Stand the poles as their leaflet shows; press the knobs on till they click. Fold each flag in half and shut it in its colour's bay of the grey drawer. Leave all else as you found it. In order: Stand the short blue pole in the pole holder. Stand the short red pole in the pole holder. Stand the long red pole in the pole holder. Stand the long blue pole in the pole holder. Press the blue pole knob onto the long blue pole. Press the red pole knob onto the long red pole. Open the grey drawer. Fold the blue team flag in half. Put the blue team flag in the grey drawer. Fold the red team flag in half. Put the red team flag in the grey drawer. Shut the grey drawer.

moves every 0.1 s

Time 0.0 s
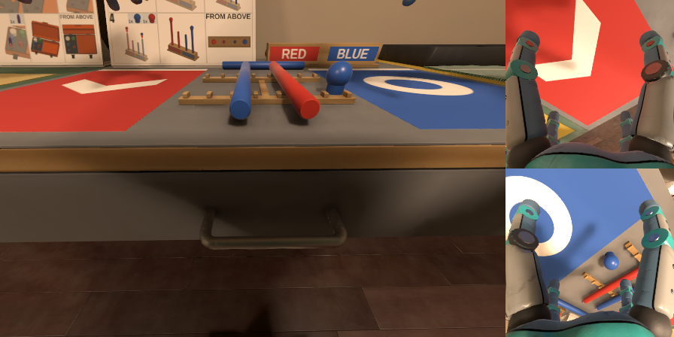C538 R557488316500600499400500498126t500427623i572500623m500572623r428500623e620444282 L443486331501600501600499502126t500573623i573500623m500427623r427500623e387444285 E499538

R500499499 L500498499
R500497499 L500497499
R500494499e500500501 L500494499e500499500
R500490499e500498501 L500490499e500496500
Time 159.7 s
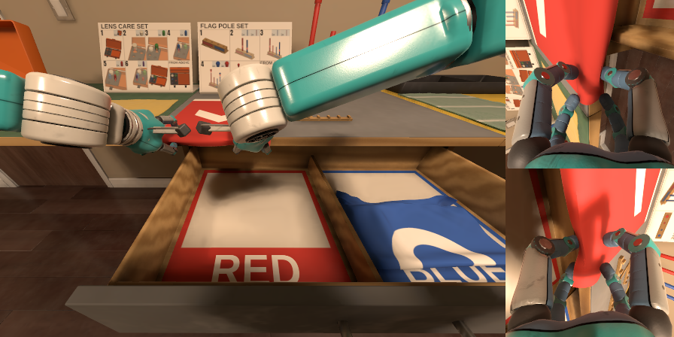C536 R501545345500558582570442541036t500477623i528500623m500527623r474500623e567487297 L447544345499553585570561462036t500523623i525500624m500473623r474500623e382490279 E500536

Rt500506500i496500500m500496500r505500500 L500496498t500494500i494500500m500505500r506500500
R500497498t500506500i496500500m500496500r505500500 L500497498t500494500i494500500m500505500r506500500
R500497498t500506500i496500500m500496500r505500500 L500497498t500494500i494500500m500505500r506500500
R500496498t500506499i496500500m500496500r505500500 L500496498t500494500i494500500m500505500r506500500
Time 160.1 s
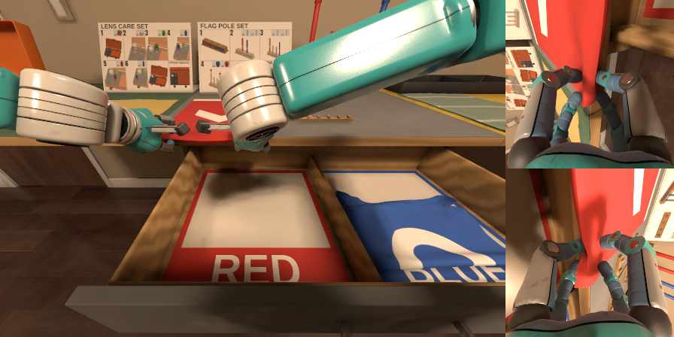C536 R501545344500558582570442541026t500484624i524500623m500523623r479500623e568487297 L447543345499553585570561462026t500517624i519500624m500478623r480500624e382490279 E500536

R500496498t500506499i496500500m500496500r505500500 L500496498t500494500i494500500m500505500r506500500
R500496498t500505500i496500500m500496500r505500500 L500497498t500494500i494500500m500505500r506500500
R500497498t500504500i496500500m500496500r505500500 L500497498t500494500i494500500m500505500r506500500
R499497498t500504500i496500500m500496500r505500500e502507498 L500496498t500494500i493500500m500505500r506500500
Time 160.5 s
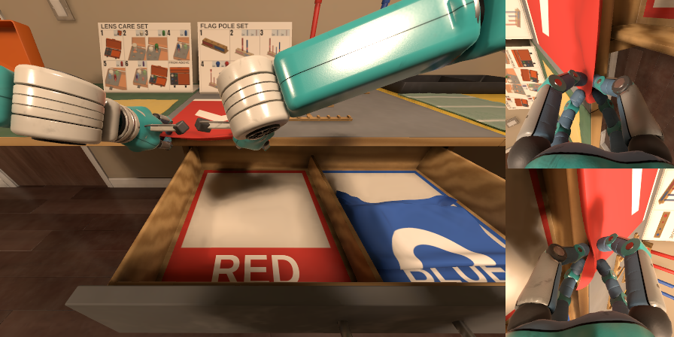C536 R501544344500558582570442541015t500490623i520500623m500519623r484500623e568486297 L447542344499553585570561462012t500509624i512500624m500484623r487500624e382490279 E500536

R499496498t500505500i496500500m500496500r505500500e504510497 L500496498t500494499i493500499m500505499r506500499
R500497497t500505500i496500500m500495500r506500500e503508498 L500497498t500494499i493500499m500505500r507500499
R501496498t500505500i496500500m500495500r506500500 L500497498t500493499i492500499m500505500r506500500
R500497498t500505500i495500500m500495500r506500500 L500497498i491500500m500505500r506500500
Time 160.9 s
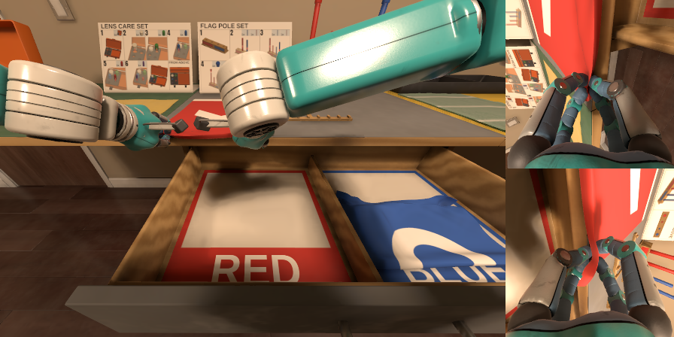C536 R501543343500558582570442541005t500496623i515500623m500514623r490500624e569489296 L447541344499553585570561462005t500507625i510500626m500488624r492500624e381489279 E500536

R500497498t500505500i495500500m500495500r506500499 L500496498t500498498i496500498m500506500r508500501
R500497498t500505499i495500500m500495500r508500499 Lm500507499r509500500e500496501
R500496499i495500500m500495500r509500501 L500497499m500508499r510500499
R500495499501500500500i494500499m500494499r510500500 L500495499m500511500
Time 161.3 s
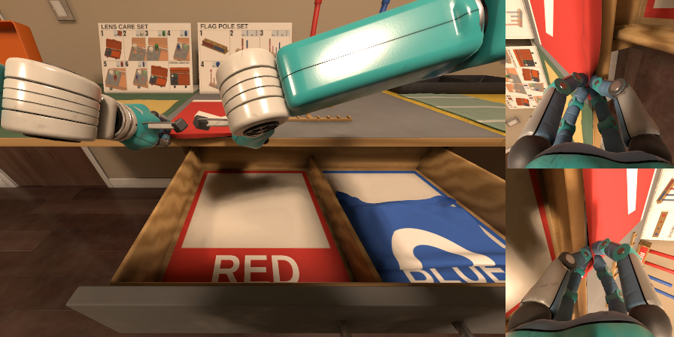C536 R501542343500558582570442541001t500497625i513500624m500511624r491500628e569489296 L447541343499553584570561462005t500508624i511500626m500489626r493500628e381488279 E500536

R500491498i493500499m500493499r511500498 L500490498501500500500m500512499r507500497
R501484498502500500500t500505498i492500498m500492498 L499483498t500494497i488500494m500515494r514500494
R501477497503500500500i497500498m500490500 L500477497502500500500t500481488i470500480m500529476r534500478
R500471496504500500500t500514492i482500490m500482490r525500488e502486504 L500472496502500500500t500471477i458500461m500539456r547500457e496485500
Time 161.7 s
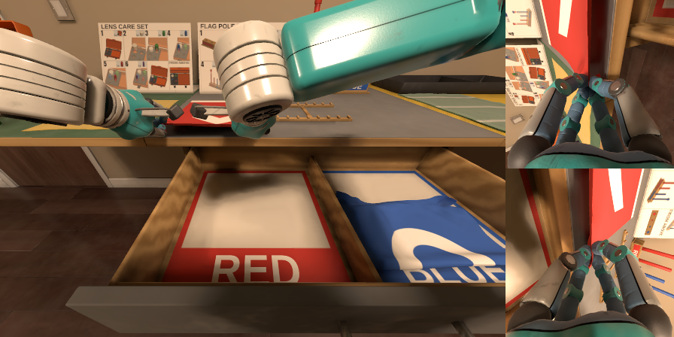C536 R501535342500555584570440539001t500495626i512500625m500509627r491500629e570487297 L447533342500552586570561463000t500507624i509500625m500494626r496500627e380485279 E500536

R500468495504500500500t500527481i466500474m500466472r544500469e502482504 L500468495502500500500t500468471i456500451m500542447r550500445e495481501
R500471495503500500500t500536467i456500456m500457450r554500445 L500471496502500500500i456500452m500541450
R501483497502500500500t500536466i456500454m500456449r554500443 L500483498m500541451r549500446
Rm500457450r552500444 L500494499501500500500
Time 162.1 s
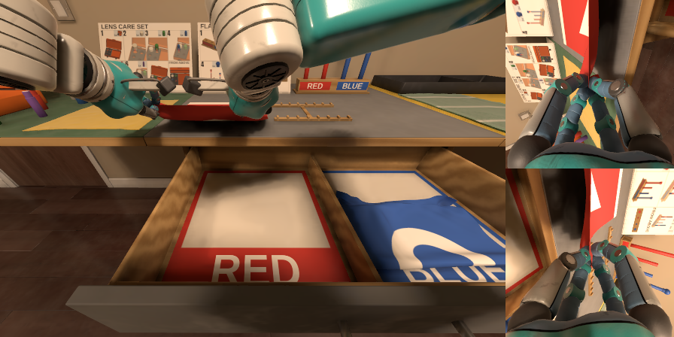C536 R501526341500552586570439537000t500497625i510500624m500508626r495500627e571481298 L447524342499550587570562465000t500506623i509500625m500495625r496500627e379479279 E500536

Ri457500455m500457451
hold
hold
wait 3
R501484500500494504500 L498485501500506497500
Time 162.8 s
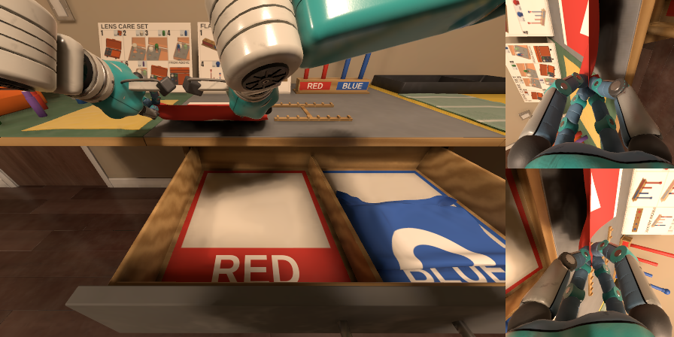C536 R501526341500552586570439537000t500497625i510500624m500508626r495500627e571481298 L447524341500550587570562465000t500506623i509500625m500495625r496500627e379480279 E500536

R502469501500488507500 L498470501500512493500
R503456500500486508500e535474499 L498456499500515491500e474465477
R503451497500486508500e534471497 L498449497500515492500e475460474
R503445494500487508500e531469495 L497444495500513493500e480459472
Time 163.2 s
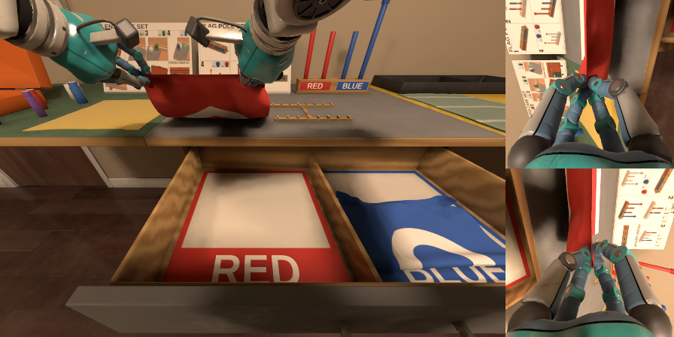C536 R501510341478550583568447550000t500497625i510500624m500508626r495500627e584472298 L447508342522549585568554451000t500506623i509500625m500495625r496500627e369467270 E500536

R503443491500489507500e527469494 L498442492500511494500e485460473
R503442489499491505500 L499441489499510494500
R503442488498492504500 L500441488498508495500
R504443486498494504500e517465490 L501442487498506496500
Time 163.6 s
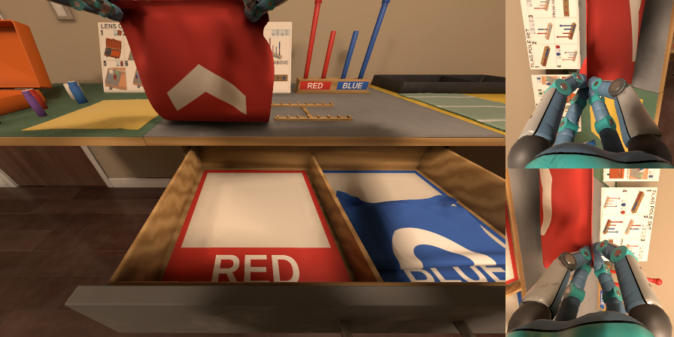C536 R501485337462549578565454560000t500497625i510500624m500508625r495500627e594458295 L447484337538548579565548441000t500506623i509500625m500495625r496500627e364451259 E500536

R505446485498496503500 L502445486498504498500
R508450485497498501500 L505449485497502499500
R512455485496500500500 L509454485496500500500
R518461484494501500500 L517460484495499501500
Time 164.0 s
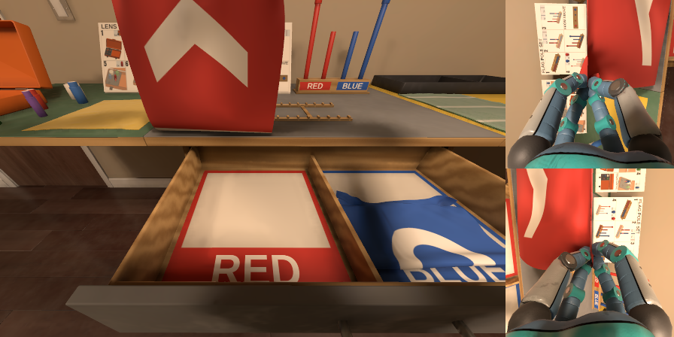C536 R504465330458551575564458565000t500497625i510500624m500508626r495500627e599445290 L449463331542550576563544436000t500506623i509500625m500495625r496500627e365441255 E500536

R524466482493501500500e520477483 L523465482494499502500e516479513
R532472479490501500500r552500445 L530472479491498503500e522476520
R539480477488503499500 L538479477489497504500e532473527
R544492479485506495500t500536467 L545490479486493507500
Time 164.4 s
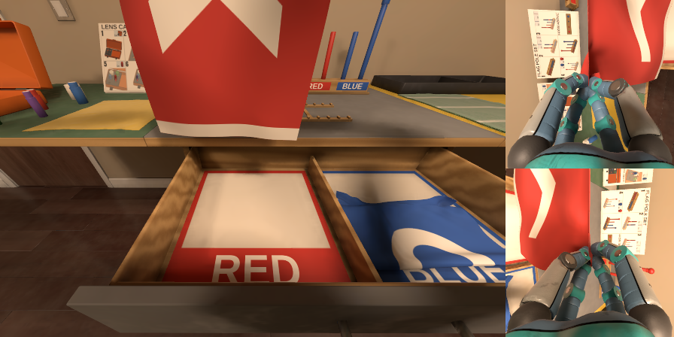C536 R517453322459561568565467568000t500496625i510500624m500508625r495500627e609437282 L462452323538561570564538433000t500506623i509500625m500495625r496500627e374431263 E500536

R544504484482510490500 L547502484483489512500
R528516502479513484500 L532516501479485518500
R509528519476514479500 L514528518476484522500t500469472
R497536528473510482500 L502537527474488518500
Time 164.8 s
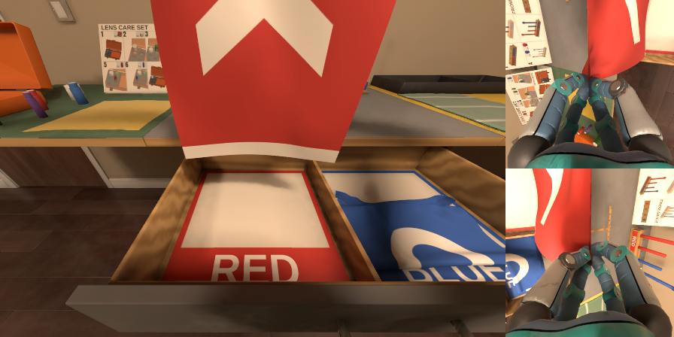C536 R529460321485585550570473566000t500496625i510500624m500508626r495500627e605434283 L475458322507585553568534435000t500506623i509500625m500495625r496500627e400422280 E500536

R497541527474505489500 L500541526474493511500
R501543517478501496500 L501543517477497506500
R501544506482500499500 L501544506482498503500e514523517
R500545493487500500500 L499545493487499501500e502521511
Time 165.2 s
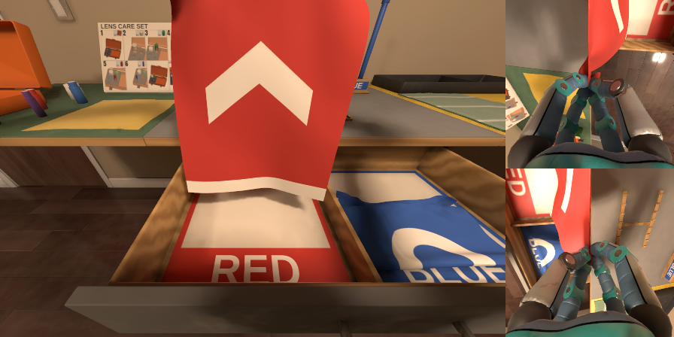C536 R529479328496598518571490570000t500497625i510500624m500508626r495500627e596442290 L475478329494598521569519431000t500505623i509500625m500495625r496500627e412431289 E500536

R499546482491500501500 L499545481491500500500e496520508
R500545472494500501500 L500544471494500500500e491518505
R501543466495499500500 L500543466495499499500
R500541464495499500500 L499541464495499499500
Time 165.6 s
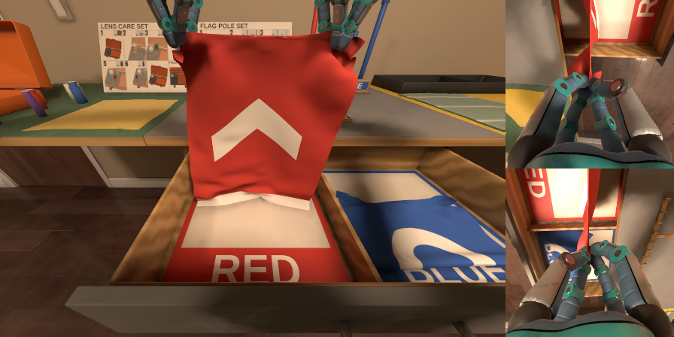C536 R529499318495600508571498571000t500497625i510500624m500508626r495500627e600452292 L475498318494599510570511429000t500505623i509500625m500495625r496500627e409439292 E500536

R500540464495500500500e509517499 L499539463495500500500
R500537462496500500500 L500537462496500500500
R500534461496500500500 L501534460497500500500
R500533458 L500532457497500500500
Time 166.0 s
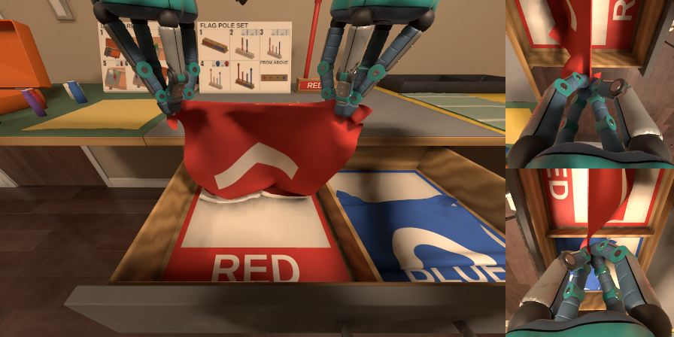C536 R529516302496600501571502571000t500497625i510500624m500508626r495500627e603459291 L475514302493600504570508429000t500505623i509500625m500495625r496500627e408446294 E500536

R500532456497500500500 L500531456497500500500e504513505
R500530454 L500530454e507514506
R500527456 L500526455498500500500e509514506
R500516472499500500500 L499516471
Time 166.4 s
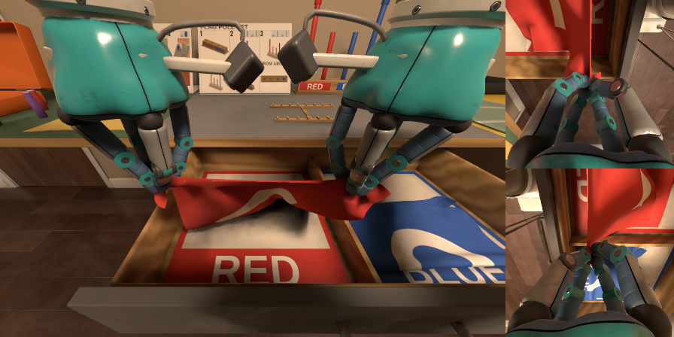C536 R529530283496600499571504571000t500497625i510500624m500508626r495500627e602468292 L475528284493600501570505429000t500505623i509500625m500495625r496500627e411453296 E500536

R500504490
R500498499 L500499499
hold
hold
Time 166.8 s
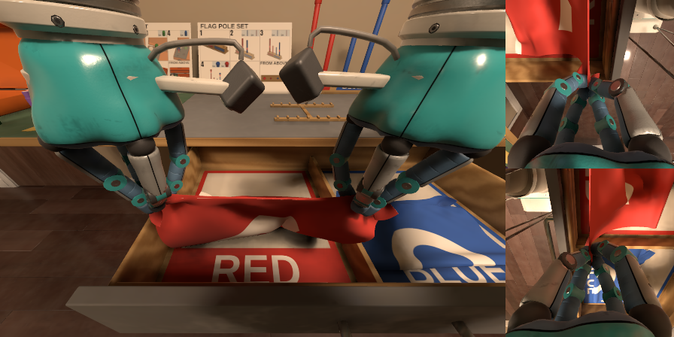C536 R529531280496600498571504571000t500497625i510500624m500508626r495500627e602469292 L475530281493600500570505429000t500505623i509500625m500495625r496500627e412454297 E500536

R500499500
hold
hold
hold
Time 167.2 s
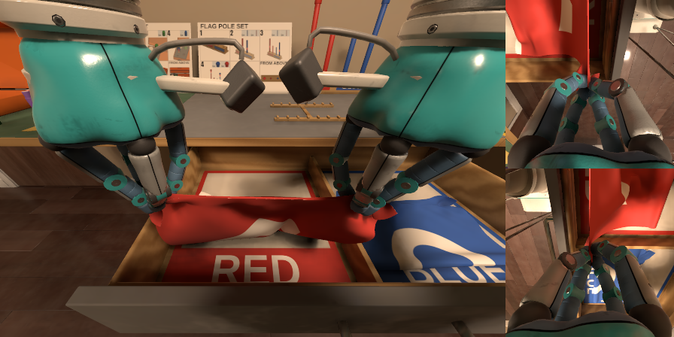C536 R529531280496600498571504571000t500497625i510500624m500508626r495500627e602469292 L475530281493600500570505429000t500505623i509500625m500495625r496500627e412454297 E500536

hold
hold
hold
hold
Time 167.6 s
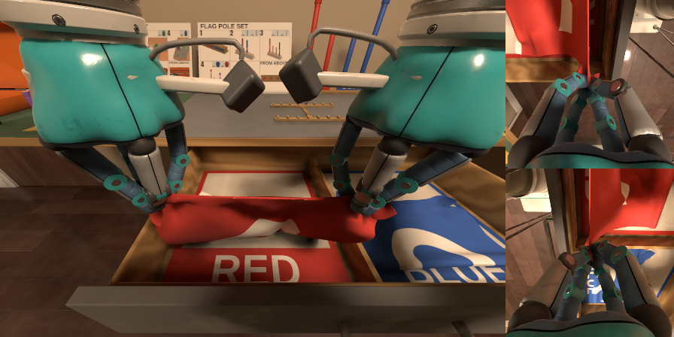C536 R529531280496600498571504571000t500497625i510500624m500508626r495500627e602469292 L475530281493600500570505429000t500505623i509500625m500495625r496500627e412454297 E500536

hold
hold
R500508509501500501500 L500508508501500500500
R500518519 L500518518
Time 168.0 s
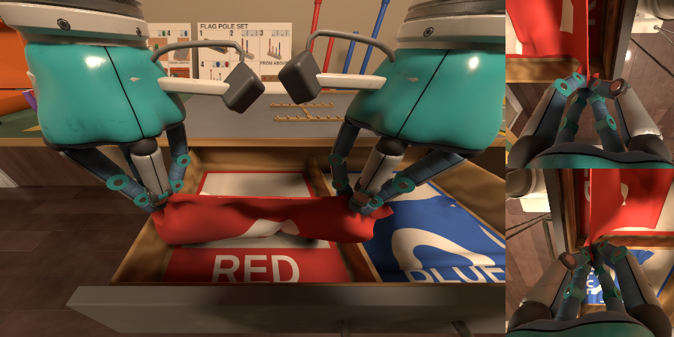C536 R529533282495600499570504571000t500497625i510500624m500508626r495500627e602470292 L475531283493600501570505429000t500505623i509500625m500495625r496500627e412455297 E500536

R501525525502500501500 L500526525502500501500
R501528528503500501500 L500529528503500501500
R500530530504500502500 L500529530505500501500
R500531531505500501500 L500530531506500501500
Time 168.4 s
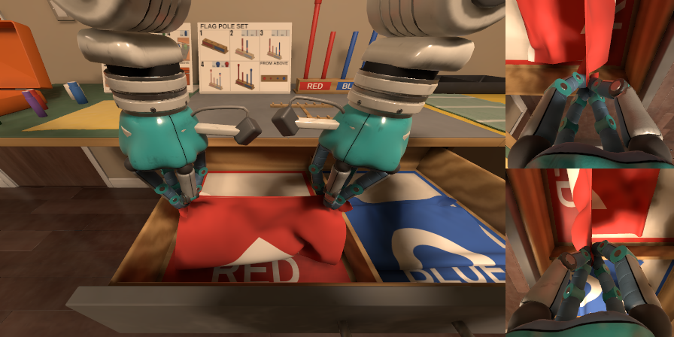C536 R529545294493600503571503571000t500497625i510500624m500508626r495500627e603477291 L475543295492600505570509429000t500505623i509500625m500495625r496500627e413462298 E500536

R500530531506500501500 L500531531506500501500
R500531531507501501500 L500532531506501501500e508518502
R500531531507501501500 L500532531507501501500e511516502
R500531530506500501500 L501531529506501501500
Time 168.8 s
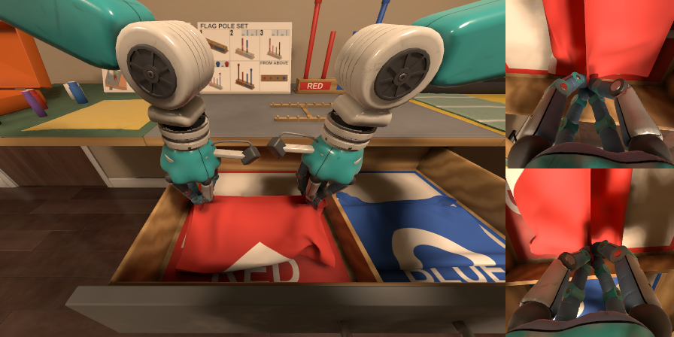C536 R529559308492599512571497570000t500497625i510500624m500508625r495500627e601485290 L475557309490599514569517430000t500505623i509500625m500495625r496500627e417470299 E500536

R500529527505500501500e493515499 L500529526505501501500
R500526523504501501500e493513499 L500527523504500501500
R500522518504501502500e494512499 L500523518504500500500
R500517514t500534469i458500456m500458452r550500449 L500517514503500500500t500470473i456500454m500541455r549500447
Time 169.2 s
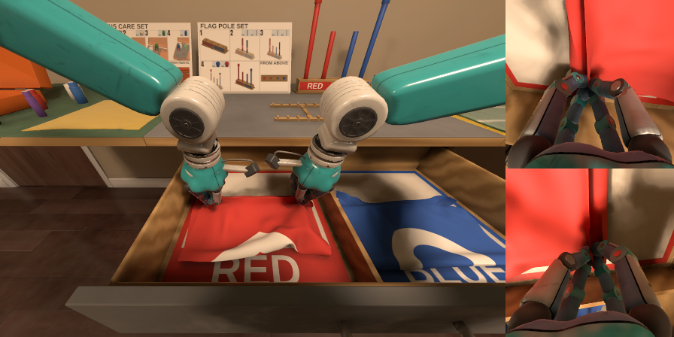C536 R529570318491598517572494570000t500497625i510500624m500508625r495500627e598491290 L475568318489597519569522430000t500505623i509500625m500495625r496500627e421479299 E500536

R500509507t500525479i466500470m500466467r540500465 L500509507t500478482i465500468m500532468r538500467
R500502502501500500500t500504492i488500490m500489488r519500484 L500502502t500498494i488500489m500509489r516500485
Rt500487498i507500498m500509497r492500495 Lt500512500i508500498m500488498r489500496
Rt500483500i510500500m500512499r481500497 Lt500515501i511500499m500485499r480500497
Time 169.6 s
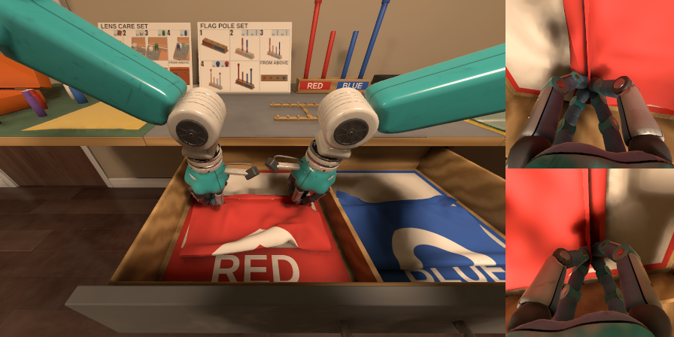C536 R529574321490598519572494570002t500494622i511500622m500510623r494500626e597492290 L475572322489597521569523431001t500508620i510500622m500493622r495500625e422480298 E500536

Rt500482501i511500501m500512500r481500495 Lt500516503i512500500r481500496
Rt500490501i507500502m500508501r487500499 Lt500507501i508500501m500492501r488500499
Rt500498500m500503501r496500500 Li503500501r496500501
Ri499500500r501500501 Lt500498500
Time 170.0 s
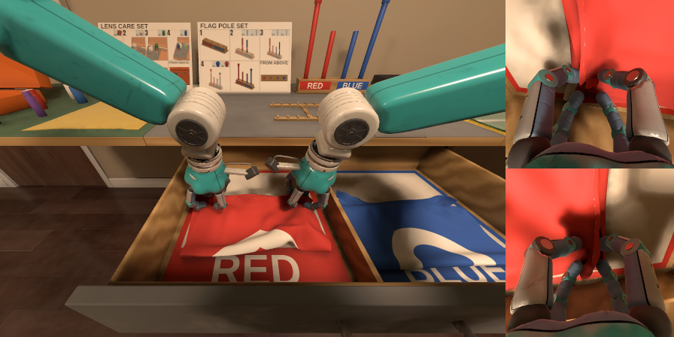C536 R529574321490598519572494570029t500478623i521500623m500521623r478500622e597492290 L475572322489597521569523431028t500521623i520500623m500480623r479500622e422480298 E500536

Rt500505498i493500497m500494498r504500499 Lr501500501
Rt500510496i486500494m500486494r511500495 Li499500500
Rt500511495i484500492m500484492r513500493
Rt500497502i505500502m500504502r498500502
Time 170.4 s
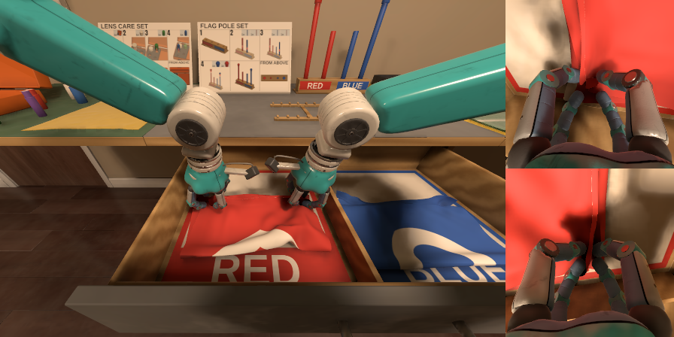C536 R529574321490598519572494570010t500487620i510500619m500510619r487500619e597492290 L475572322489597521569523431026t500520623i520500623m500480623r480500623e422480298 E500536

Rt500493503i510500504m500509504
hold
hold
hold
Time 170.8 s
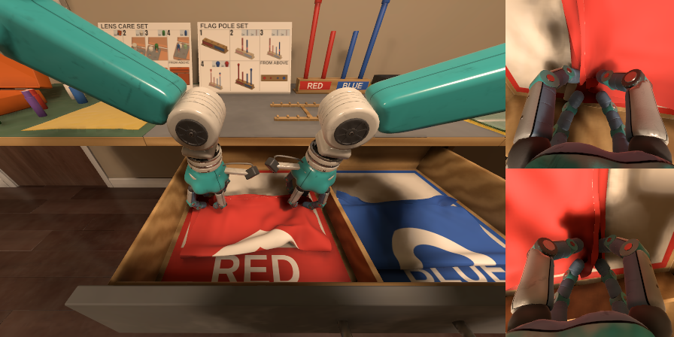C536 R529574321490598519572494570024t500481623i519500623m500518623r481500623e597492290 L475572322489597521569523431026t500520623i520500623m500480623r480500623e422480298 E500536

hold
hold
R500498503 L500498503
R500496507 L500496507
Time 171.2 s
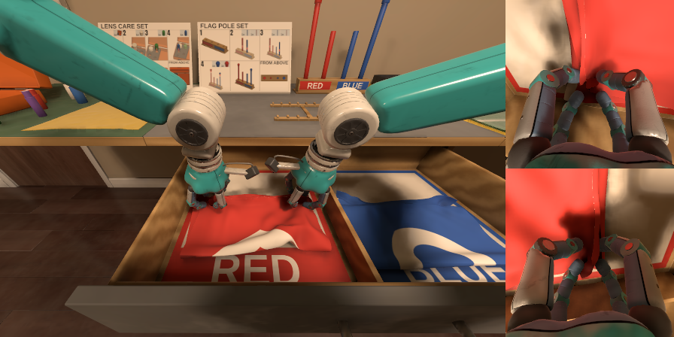C536 R529574321490598519572493569025t500480623i519500623m500519623r481500623e597492290 L475572322489597521569523431026t500520623i520500623m500480623r480500623e422480298 E500536

R500492510 L501492510
R501488510 L501488510
R502482507 L501482507
R501479504 L501479504
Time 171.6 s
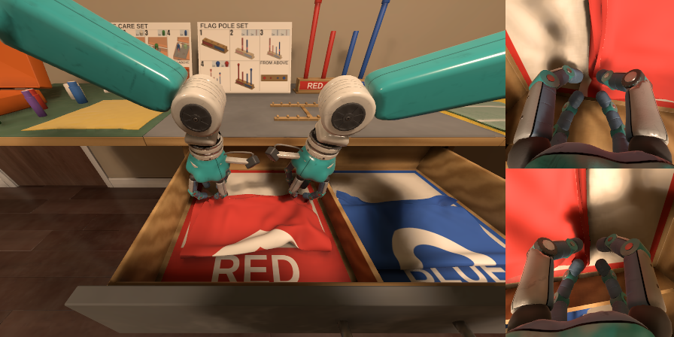C536 R530569325490598519572494569025t500480623i520500623m500519623r481500623e597490291 L476567326489597521569523431026t500520623i520500623m500480623r480500623e422478299 E500536

R500485501 L500485502
hold
hold
hold
